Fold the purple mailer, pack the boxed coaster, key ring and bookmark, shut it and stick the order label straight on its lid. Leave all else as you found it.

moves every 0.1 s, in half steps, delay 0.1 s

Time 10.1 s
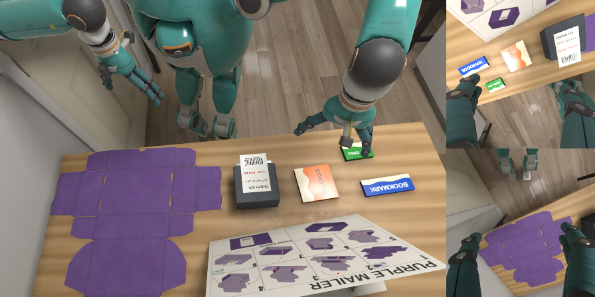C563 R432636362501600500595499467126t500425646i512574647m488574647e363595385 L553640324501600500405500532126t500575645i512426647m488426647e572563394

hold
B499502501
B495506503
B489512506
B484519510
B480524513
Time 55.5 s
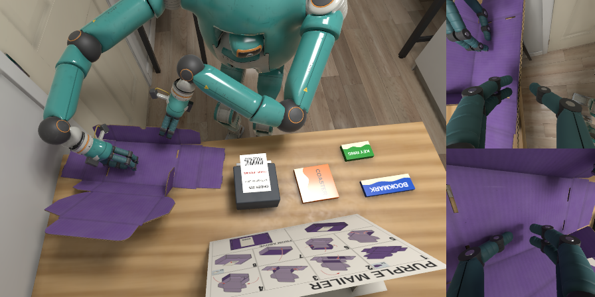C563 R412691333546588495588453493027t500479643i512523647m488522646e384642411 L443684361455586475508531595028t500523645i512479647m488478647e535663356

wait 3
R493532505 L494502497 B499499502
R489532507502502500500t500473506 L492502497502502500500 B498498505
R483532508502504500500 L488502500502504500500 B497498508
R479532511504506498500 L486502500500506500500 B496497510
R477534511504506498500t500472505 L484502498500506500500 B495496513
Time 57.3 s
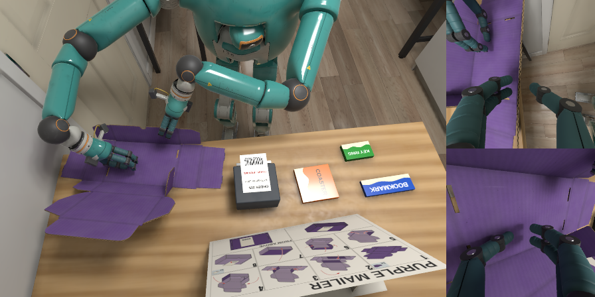C563 R411691333547588495588453493026t500480644i512523647m488522646e381641411 L443684361455586476508531595028t500523645i512479647m488478647e539659372

R460534519504510499500 L473502497502510500500 B491493522
R462532519504510501500 L474502499500508500500 B491494521
R464532519504510501500t500470504 L476502501500508500500 B492494520
R466532519504508499500 L478502499500508500500 B492494519
R468532518504508499500 L479502497500508500500 B493495517
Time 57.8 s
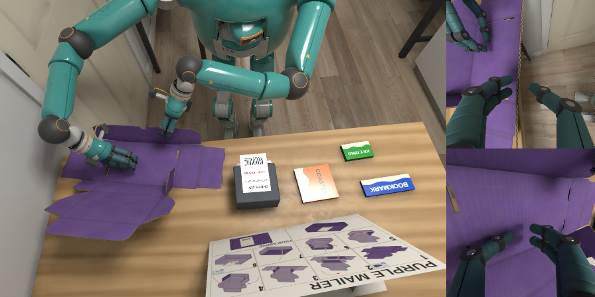C563 R412691333547588494588453493026t500480644i512523647m488522646e379639411 L443684362455586476508530595028t500523645i512479647m488478647e539658381

R470532518504508501500 L480502499500506500500 B494496515
R474532516504506501500t500470504 L484502498500504500500 B495496513
R476532515504504499500 L488502498500504500500 B495497511
R480532515504504499500 L490502499 B496497508
R483532512 L492502499500502500500 B498498506
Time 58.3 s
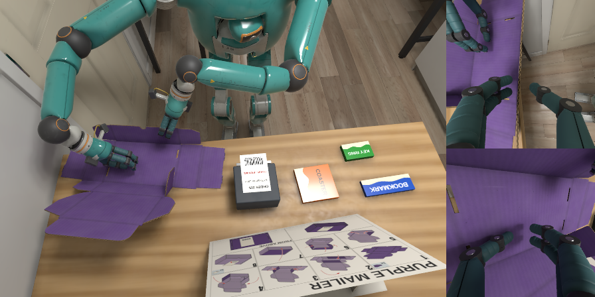C563 R412691333547588494588452493026t500479644i512523647m488522646e378638411 L442684361455586476508531595028t500523645i512479647m488478647e539656387

R487532512506502501500 B499499503
hold
R493532509504502501500 L498502498
Rt500469504
hold
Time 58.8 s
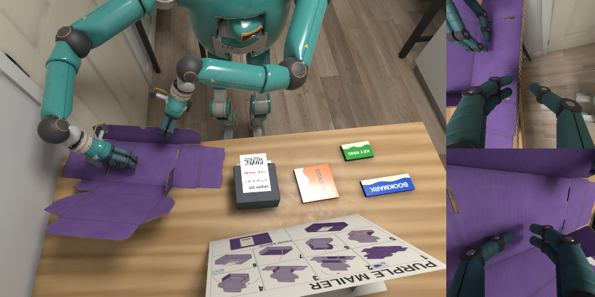C563 R411691334547588494588452493026t500480644i512523647m488522646e377638411 L442684362455586476508531595028t500523645i512479647m488478647e539656388

hold
R498502498500500500500 L499502496i500501500m500501500
L499504496498500500500t500496499i500504499m500504499
L501504496t500497500i500504500m500504500
R494514503t500480501 L501504496498502498500t500497499i500502499m500502499
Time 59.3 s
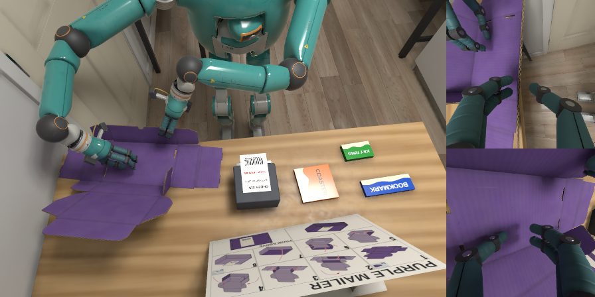C563 R412689333548588494588452493037t500469646i512523647m488522646e377637411 L442685361455586475508532595025t500522645i512480646m488480646e539656388

R494494503t500483501 L501504494496502499500t500494498i500505498m500505498
R492474501t500486501 Lt500496500i500503500m500503500
R494476501t500494501 L500502498
Rt500513500 Lt500503501i500498501m500498501
Rt500520499 Lt500496499i500504499m500504499
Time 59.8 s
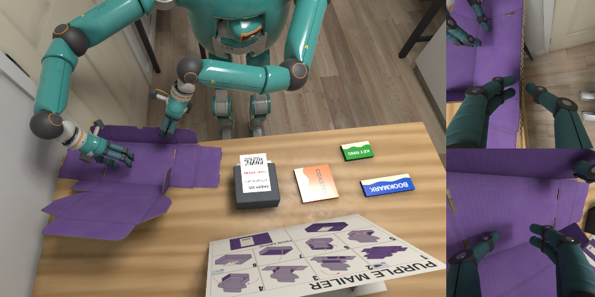C563 R411685333547588494588452493051t500455648i512523647m488522646e377636412 L443685360455585474509534594015t500517645i512484646m488484646e539657388

Rt500518498 Lt500498501i500502501m500503501
R500500500t500511498 Lt500499500i500501500m500501500
Lt500495499i500504499m500504499
Lt500499500i500501500m500501500
Lt500494498i500505498m500505498
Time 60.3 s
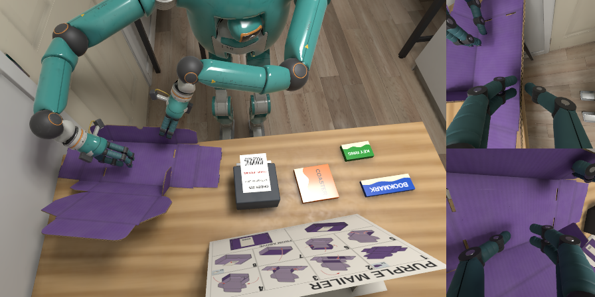C563 R411685334547588494588452493031t500475646i512523647m488522646e377635412 L443685360455585474509533594012t500515645i512486646m488486646e540657388

Lt500501501i500500501m500500501
Lt500498500i500502500m500502500
Lt500500501i500500501m500500501
Lt500498500i500502500m500502500
Lt500493497i500506498m500506498
Lt500500501i500501500m500501500
Lt500496499i500503499m500503499
Lt500492497i500506498m500506498
Lt500488494i500509496m500509496
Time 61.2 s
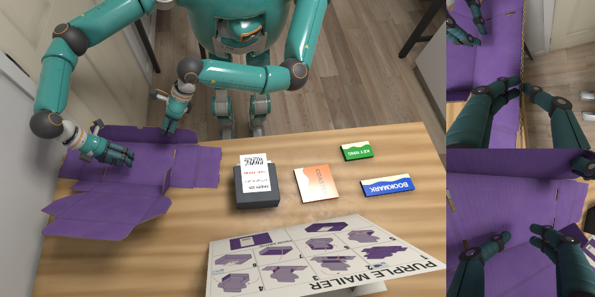C563 R411685333547588494588452493030t500475646i512523647m488522646e377635412 L443685360455585474509533594001t500509644i512491646m488491646e540657388

Lm500509496
Lt500489495i500509496m500510496
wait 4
L500500502
L501498504
hold
hold
hold
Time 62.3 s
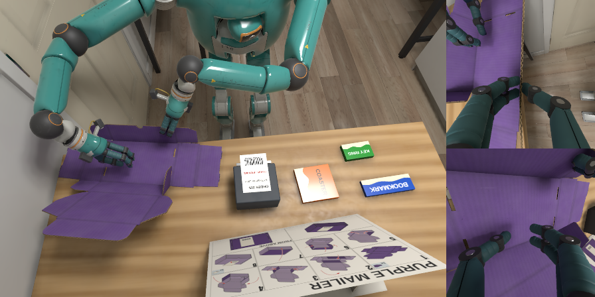C563 R411685334547588494588452493030t500475646i512523647m488522646e377635412 L443685361455585474509533594000t500508644i512492645m488493645e540657388

R512502517500486500500 L499502524500488500500
R528502531500474500500 L500502548500478500500
R541500533500476500500 L511502557500478500500
R548500526500482500500 L527500549500480500500
R552500515502488500500 L541502533500486500500
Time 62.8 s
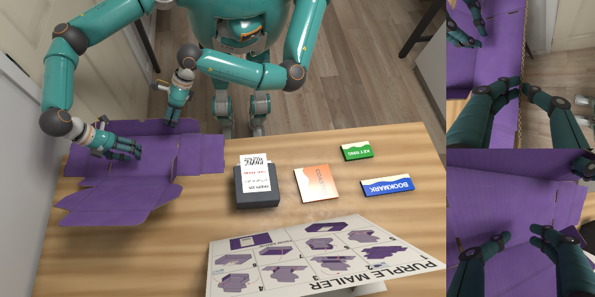C563 R418685339547588501588453506030t500475646i512523647m488522646e376636412 L445685370459585468496534594000t500508644i512493645m488492646e539659389

R556500509502494500500e507500491 L551502520500492498500
R555500505e507498491 L556500509
R555500503 L557500505
R557500503 L557500503
R557500503 L559502502e554508497
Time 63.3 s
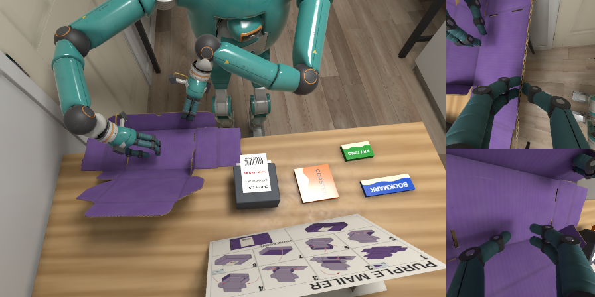C563 R433685342547588504588453510030t500475646i512523647m488522646e378636410 L459685374461585465491534593000t500508644i512493645m488492646e549664389

R555500503 L559500502e554506497
R553500503 L553500503e550506500
R533500502 L533500502
R510500501
hold
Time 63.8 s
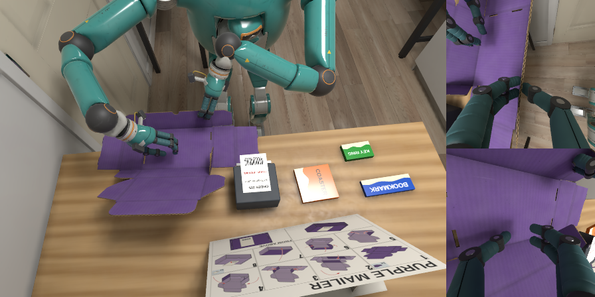C563 R445685342547588504588453509030t500475646i512523647m488522646e382638406 L471685375461585465491534594000t500508644i512493645m488492646e561666388

hold
R509500495498494498500 L506500499500488502500i500507497m500511495
R517500490498488498500 L512502500500480502500
R521500489500488500500 L508502501502484500500
R521500489500490500500
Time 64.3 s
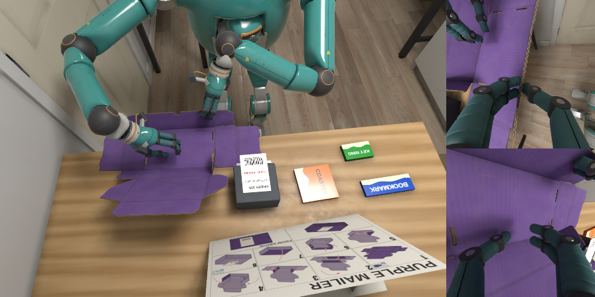C563 R447685341548588506586452515030t500475646i512523647m488522646e383639405 L473685375464585462483534592000t500508644i512494645m488491646e561667389

R513500494500492500500 L500500500
hold
Li500506498m500513494
hold
R498500500500502500500 Lt500487494i500508497m500515493
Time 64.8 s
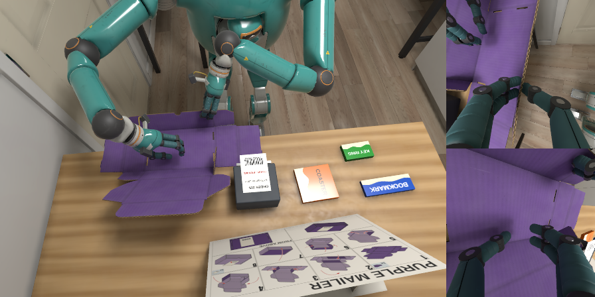C563 R450685340547588508586452519030t500475646i512523647m488522646e386640401 L473685375465585462481533592000t500508644i512494645m488491646e560667389

R497500506500512502500 L500500502t500482490i500512494m500519490
R492502513500520502500 L501500506t500481490
R484506516502518502500 L499500508498502500500t500481489i500513494m500520489
R476512515502512500500 L499500506m500520490
R474512516500508500500
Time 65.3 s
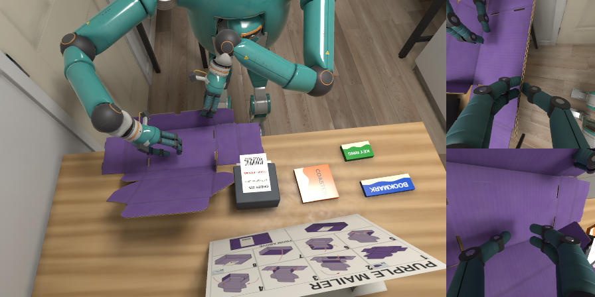C563 R447686343547588503588453508030t500475646i512523647m488522646e383639405 L473685376464585462482534592000t500507644i512494645m488492646e560667389

R474512516500508500500
R485506510502506500500
R496504502 Lt500486493i500510496m500515493
R500510498 Lt500495498i500504499m500505498
R500520500 Lt500501500i500499500m500499500
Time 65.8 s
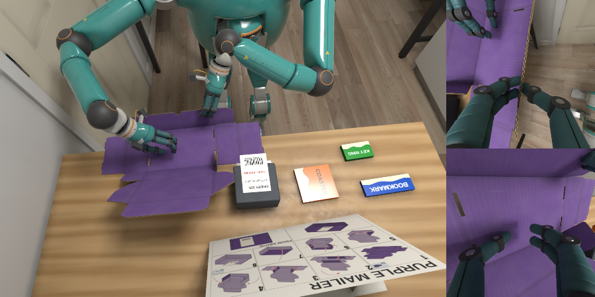C563 R443688345547588501588453503030t500475646i512523647m488522646e378638410 L473685376464585462482534592000t500508644i512494645m488492646e560667389

R500524500 Lt500502500i500498500m500498500
R500522500e500502500 L500502500t500499500i500500499m500501500
R502520502 L500502500t500500499i500499499m500500499
R504516501 Lt500505500i500494500m500495500
Rt500494503 Lt500508500i500491501m500493500
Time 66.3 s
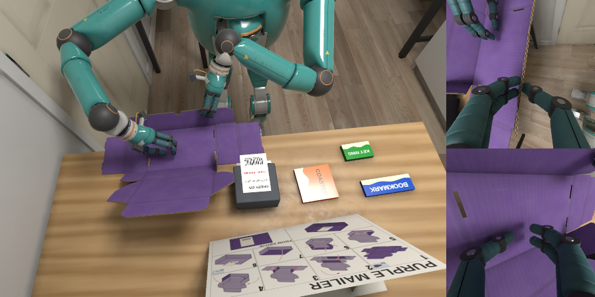C563 R442691345547588501588453503025t500481643i512523647m488522646e378639410 L473685377464585462482534592002t500510644i512492645m488490646e560667389

Rt500492503 Lt500508501i500493501
Rt500491504 Lt500504501i500496501
Rt500490504 Lt500504501i500496501m500496501
Rt500489504
Rt500488504 L502500498t500505500i500495500m500495500
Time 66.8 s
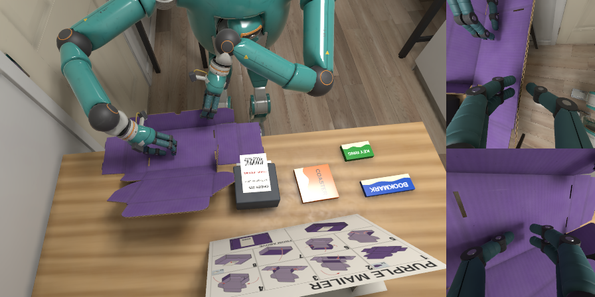C563 R442691345547588501588453503025t500481644i512523647m488522646e378639410 L473685377464585462482534592018t500518645i512483646m488483647e560667389

Rt500487504 L512494500500510500500i500496500
Rt500487504 L525488505500518500500t500504500i500496500m500497500
Rt500486504 L531486504500522498500t500503500i500496500m500497500
Rt500485504 L531488502499524494500
L530494498499524490500
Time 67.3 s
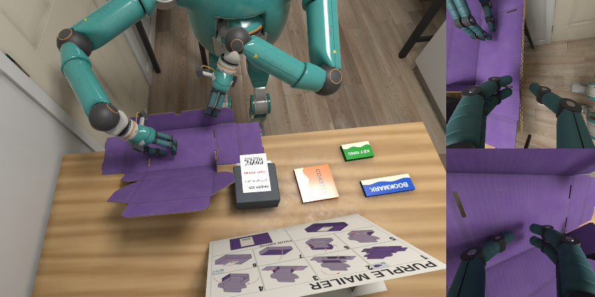C563 R442691345547588501588453503026t500479645i512523647m488522646e378639410 L478682378460585466495535594029t500524645i512478647m488478647e566666389

Rt500484504 L529498494496524484500t500503500i500497500m500496500
L527498492494526483500m500497500
Rt500483503 L527498492493526481500
L529500492493524481500
Rt500483503 L527500492496522482500
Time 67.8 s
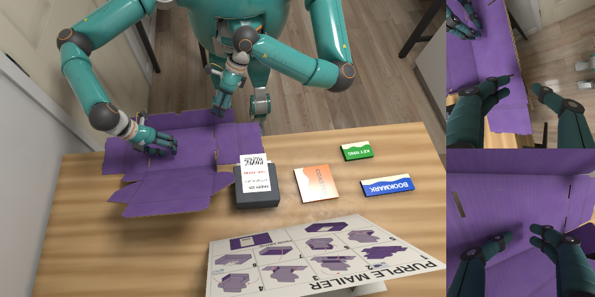C563 R442690345547588501588453503027t500478645i512523647m488522646e379639410 L486682377466589471523538590035t500527645i512475647m488474647e573661387

Rt500483503 L515500494498514488500
hold
Rt500483504
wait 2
Rt500483503
hold
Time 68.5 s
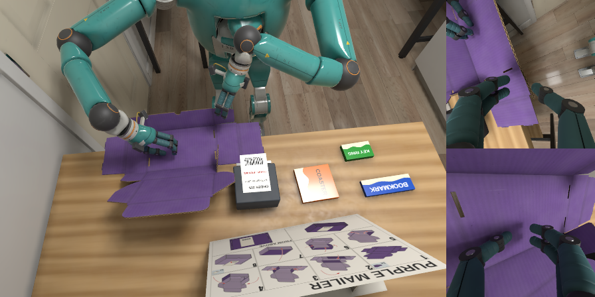C563 R443690345547588501588453503029t500477645i512523647m488522646e379639410 L489682376470591473533537587035t500527645i512474647m488474647e575657386

L498502496
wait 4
L500502498
L504510499500496500500
Rt500484504 L506516499498494500500
L506506481496508501500
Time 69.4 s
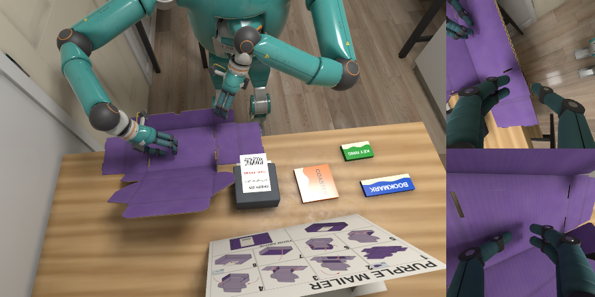C563 R443690345547588501588453503029t500477645i512523647m488522646e379639410 L489682376470591472532537587036t500527645i512474647m488474647e575658386

L501492460494524499500e524480497
L496488452492532499500
L490490457492534499500
L485490464492534499500
Rt500485503 L480492466492534499500
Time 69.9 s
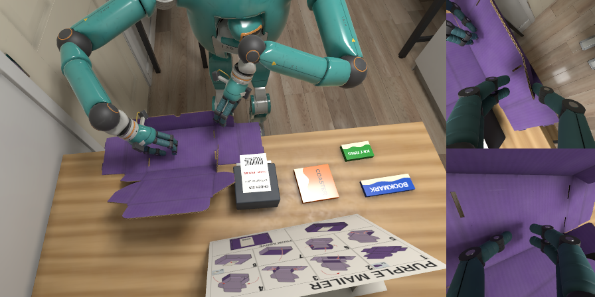C563 R443690345547588501588453503029t500477645i512523647m488522646e379639410 L489682368465590474549541577037t500528645i512474647m488474647e579655386

L472496471492534499500
L469500478492534501500t500498500
L465502482492532501500
L464502485490532499500
L462506489492534499500
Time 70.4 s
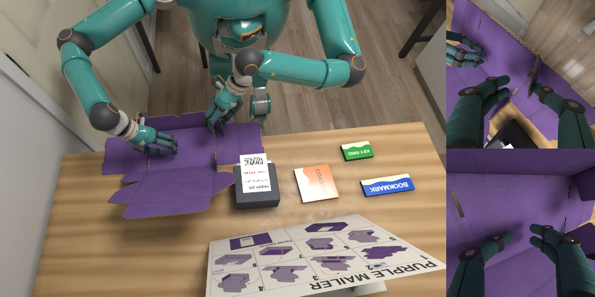C563 R443690345547588501588453503028t500477645i512523647m488522646e379639410 L482680361458588479570546554036t500528646i512474647m488474647e576652385

L459510495492534499500
L456514502494532501500
L452518506500532500500t500499500
L447522513506532499500
L446524521510532499500
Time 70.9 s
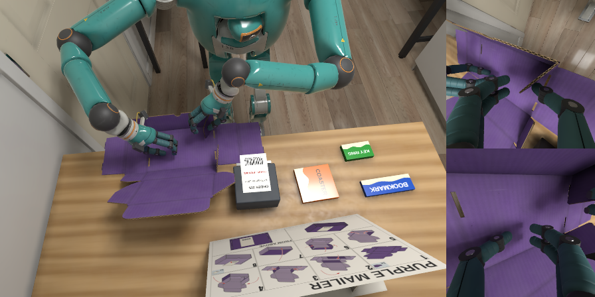C563 R443690345547588501588453503028t500477645i512523647m488522646e379639410 L471683361453588489583548528036t500527646i512474647m488474647e568652383

L457522526510526499500
L475514523508516499500
L504494501500498500500
L531474476492478501500
L549460473488468502500
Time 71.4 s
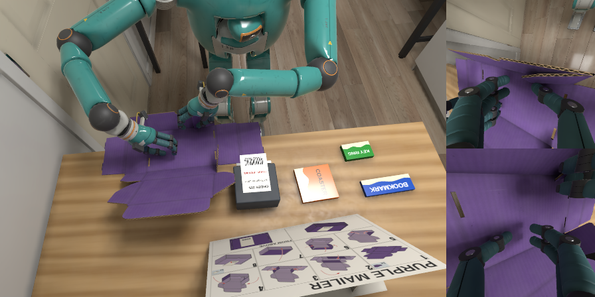C563 R442690345547588501588453503028t500478645i512523647m488522646e379639410 L462686366453588502588546515035t500526646i512474647m488474647e559653383

L557454487490464501500
L554454497498464502500t500501500e550476498
L551458505504464501500
L560458512506474499500
L569460517504484499500t500503500i500497500m500497500
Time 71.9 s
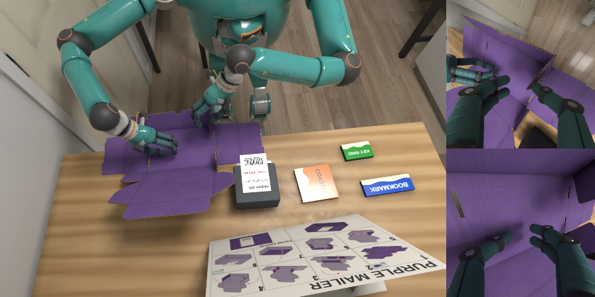C563 R442690345547588501588453503028t500477645i512523647m488522646e379639410 L477674363455587482578548540035t500527646i512474647m488474647e573648383

L565476520500482502500
L553494521497476504500t500504500i500496500m500496500
L543508519495470507500i500497500m500497500
L537518517493466509500
L533522518493466509500
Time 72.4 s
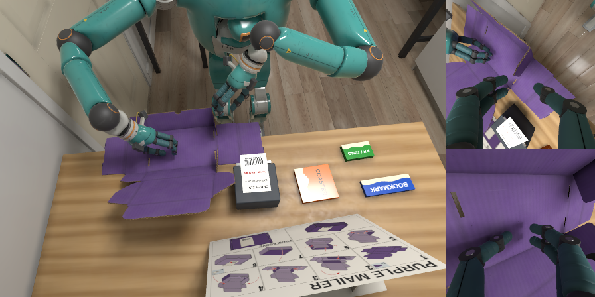C563 R442690345547588501588453503028t500477645i512523647m488522646e379639410 L493669369457585471565552555043t500531646i512471647m488471647e587647386

Rt500485504 L531524518493466509500
L531536518495470507500
L530552514495478505500
L525572509498488502500
L521586507500496500500
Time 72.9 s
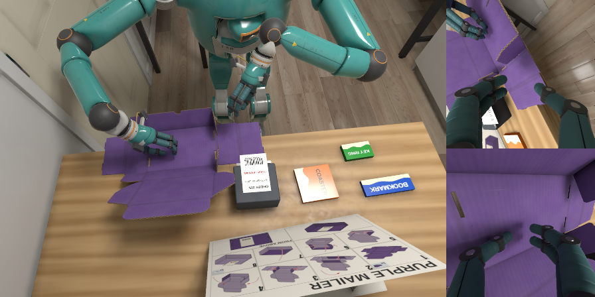C563 R442690345547588501588453503028t500478645i512523647m488522646e379639410 L502678373461580454543560567045t500531646i512470647m488470647e594656392

L510582503
L502568500
Rt500485503 L498540498
L500514498
hold
